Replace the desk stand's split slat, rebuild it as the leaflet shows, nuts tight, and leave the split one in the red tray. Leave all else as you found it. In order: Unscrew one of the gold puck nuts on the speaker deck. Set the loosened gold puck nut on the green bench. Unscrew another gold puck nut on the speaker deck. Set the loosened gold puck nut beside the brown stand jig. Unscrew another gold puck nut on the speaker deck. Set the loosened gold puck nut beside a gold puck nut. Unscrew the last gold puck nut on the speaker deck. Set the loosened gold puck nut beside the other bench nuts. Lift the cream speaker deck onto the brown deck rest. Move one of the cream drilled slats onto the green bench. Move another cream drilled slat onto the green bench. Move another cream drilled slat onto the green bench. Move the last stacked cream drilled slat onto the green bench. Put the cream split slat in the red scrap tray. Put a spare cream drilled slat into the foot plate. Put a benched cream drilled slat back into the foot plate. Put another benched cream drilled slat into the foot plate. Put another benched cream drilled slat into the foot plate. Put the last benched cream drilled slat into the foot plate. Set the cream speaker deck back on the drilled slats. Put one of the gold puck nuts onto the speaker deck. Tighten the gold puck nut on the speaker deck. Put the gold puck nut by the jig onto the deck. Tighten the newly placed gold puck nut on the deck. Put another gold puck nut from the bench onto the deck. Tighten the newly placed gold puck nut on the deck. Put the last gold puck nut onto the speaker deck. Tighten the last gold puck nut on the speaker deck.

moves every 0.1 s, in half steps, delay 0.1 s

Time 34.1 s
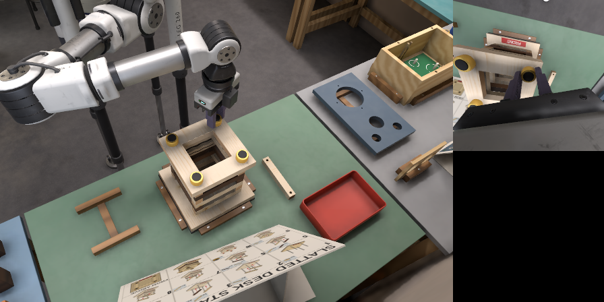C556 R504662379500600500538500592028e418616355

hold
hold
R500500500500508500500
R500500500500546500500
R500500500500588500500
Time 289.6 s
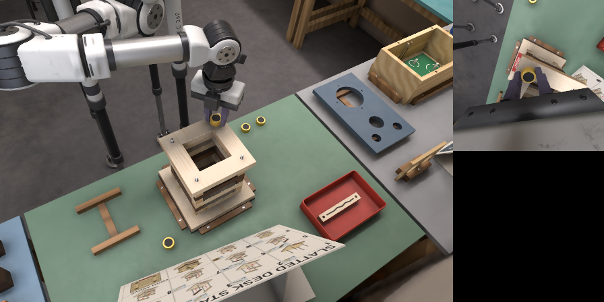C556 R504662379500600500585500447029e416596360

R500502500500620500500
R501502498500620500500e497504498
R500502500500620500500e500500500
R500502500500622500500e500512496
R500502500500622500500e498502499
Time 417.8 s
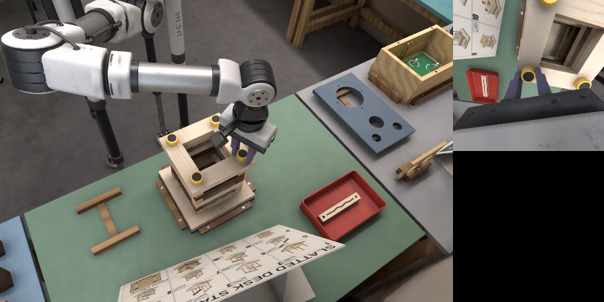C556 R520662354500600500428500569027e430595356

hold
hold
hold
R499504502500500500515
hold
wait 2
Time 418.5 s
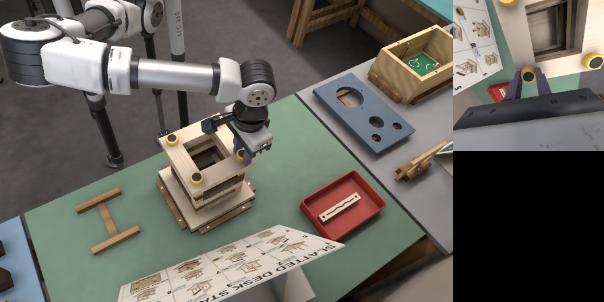C556 R520662354500600500447500585027e430594356

hold
hold
R500500500500474500500
R500500500500430500500
R500500500500394500500
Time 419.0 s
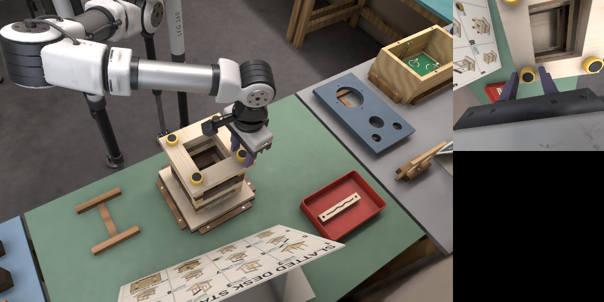C556 R519662354500600500437500578042e429595356

R500500500501382498500
R500500500500380500500
R501500498500380500500
R502498501500380500500
R500500500500380500500e501536491
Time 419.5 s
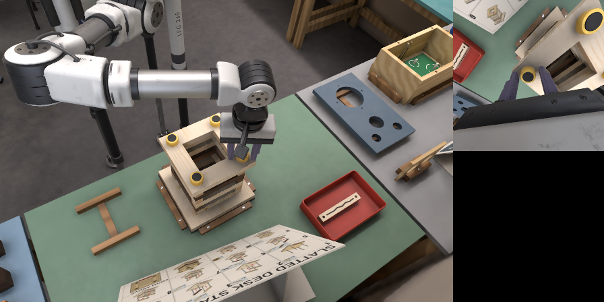C556 R520662354500600500401500488042e429602353

R500500500498378499500
R500500500500378500500
R500498500500380500500
R500500500500380500500
R500500500500380500500
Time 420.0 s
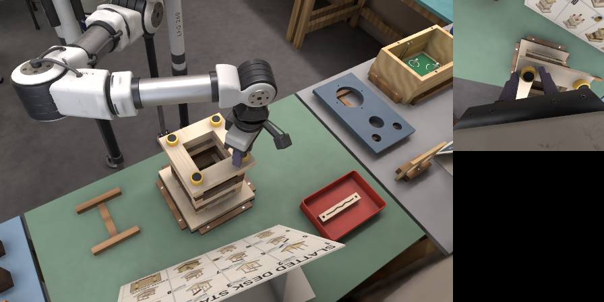C556 R520662354500600500460500408042e429610352

R500500500500380500500
R501500498501380498500
R500500500501378498500
R500500500500378500500
R500500500500380500500e501508498
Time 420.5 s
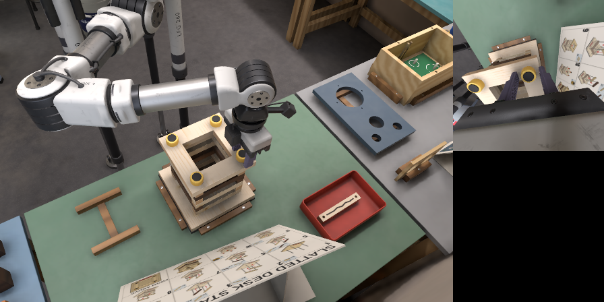C556 R520662354500600500559500419042e430616351

R500500500500380500500e502490501
R500500500500380500500
R500498500498380499500
R500500500500380500500
R500500500500378500500e503502499
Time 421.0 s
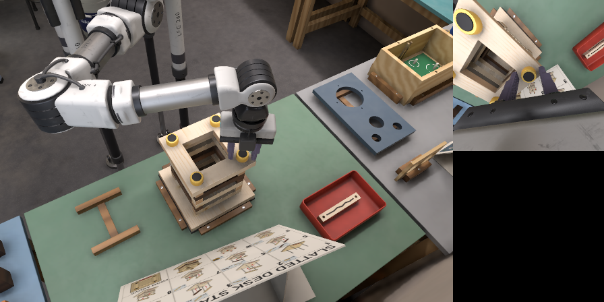C556 R520662354500600500598500519042e430618350

R500500500500378500500e496482502
R500500500500380500500
R500498500500380500500
R500500500500404500500
R500500500500448500500
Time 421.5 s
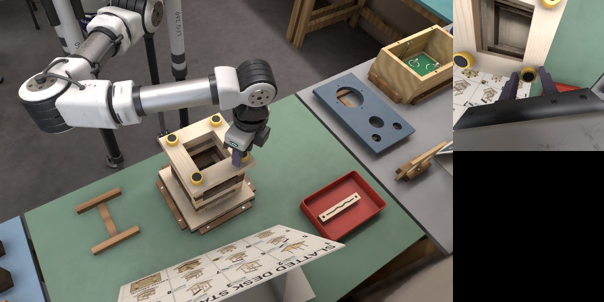C556 R520662354500600500543500590042e430617350

hold
hold
R500500500500500500460
R500500500500500500460
R500500500500500500460
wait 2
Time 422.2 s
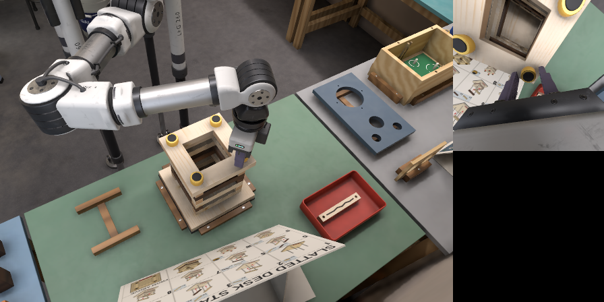C556 R520662354500600500530500595042e430618350

R500500500500500500471
hold
hold
R500500500500526500500
R500500500500570500500
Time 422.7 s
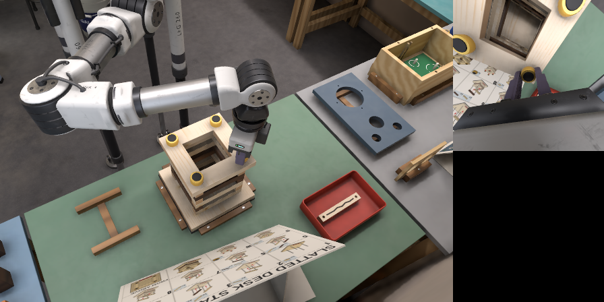C556 R520662354500600500530500595027e430618350

R500500500500604500500
R500500500500618500500
R500500500500620500500
R500500500500622500500
R500500500500622500500
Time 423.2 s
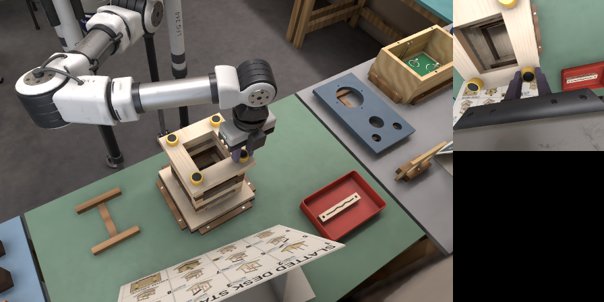C556 R520662354500600500594500534027e430612351

R500500500500620500500
R500500500500620500500
R500500500500620500500
R500500500500622500500
R500500500502622501500
